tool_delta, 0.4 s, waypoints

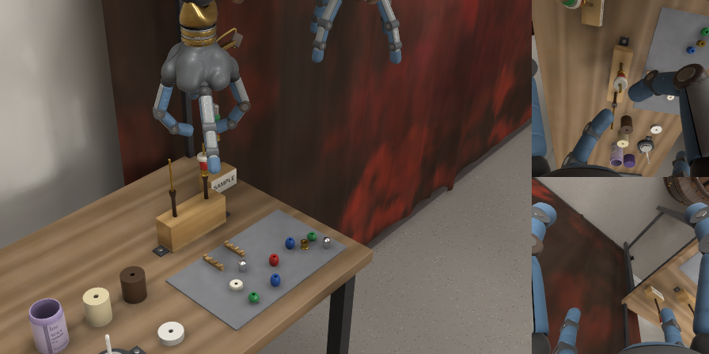R 186 575 1402, 0 100 0, -73 0 -68, 195, tips 0 -110 179, 109 0 179, 0 109 179, -109 0 179. L -113 647 1136, -1 100 0, 98 1 21, 34, tips 0 27 163, 139 0 164, 0 -26 163, -145 0 159. Camera 852, 0 55 84, 100 0 0

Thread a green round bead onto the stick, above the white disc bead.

R500500500500500500500 L500501476500499500501t500498500i507500494m500500500r499500500
